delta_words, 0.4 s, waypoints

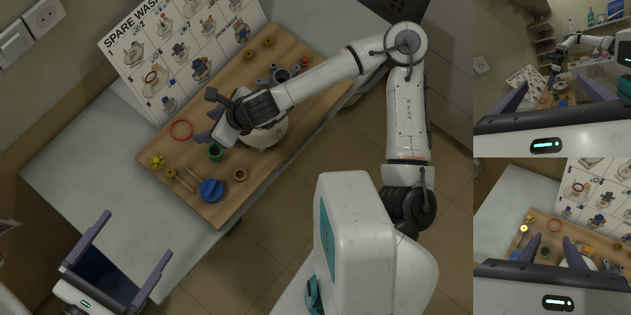R -102 1346 590, -48 85 22, 46 2 89, 57. L -215 1165 287, 52 7 85, 85 9 -53, 128. Camera 1493, -2 93 36, 100 2 0

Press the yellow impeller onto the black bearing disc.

R left 119 down 62 near 44 tipaway 3 ccw 21 tipleft 7 L right 0 tipaway 0
